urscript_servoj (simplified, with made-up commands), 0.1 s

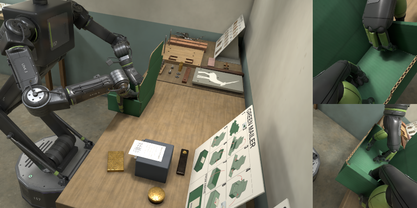R joints 53 39 -53 93 86 -77 -45, 468 -135 842, -1 -5 -100, 6 100 -6, 14, tips 16 40 121, 21 68 125, 4 69 124, -12 70 121, -27 73 109. L joints 53 24 -65 109 35 -85 48, 460 15 839, -7 2 -100, -92 38 7, 35, tips 15 -22 124, 21 -71 125, 4 -72 125, -12 -73 122, -27 -74 109. Torso joints 383. Base. Camera 777 -1058 1507, -14 83 -54, 97 23 10
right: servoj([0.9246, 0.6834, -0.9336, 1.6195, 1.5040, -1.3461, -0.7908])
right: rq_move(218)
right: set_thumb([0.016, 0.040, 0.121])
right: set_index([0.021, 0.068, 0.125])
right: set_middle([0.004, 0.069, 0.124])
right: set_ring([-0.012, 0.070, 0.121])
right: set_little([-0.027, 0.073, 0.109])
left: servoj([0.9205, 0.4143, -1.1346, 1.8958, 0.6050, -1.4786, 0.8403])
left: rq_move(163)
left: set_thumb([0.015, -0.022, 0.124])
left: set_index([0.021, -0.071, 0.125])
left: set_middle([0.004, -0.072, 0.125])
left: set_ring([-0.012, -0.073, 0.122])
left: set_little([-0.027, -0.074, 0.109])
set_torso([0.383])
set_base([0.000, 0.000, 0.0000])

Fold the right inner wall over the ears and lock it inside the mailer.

right: servoj([0.9006, 0.6963, -0.9037, 1.6126, 1.5484, -1.3221, -0.8301])
right: rq_move(255)
right: set_thumb([0.018, 0.062, 0.111])
right: set_index([0.020, 0.053, 0.121])
right: set_middle([0.004, 0.063, 0.123])
right: set_ring([-0.012, 0.067, 0.121])
right: set_little([-0.027, 0.072, 0.109])
left: servoj([0.9147, 0.4101, -1.1443, 1.8776, 0.6129, -1.4848, 0.8356])
left: rq_move(145)
left: set_index([0.021, -0.083, 0.127])
left: set_middle([0.004, -0.072, 0.126])
set_base([0.000, 0.000, 0.0006])
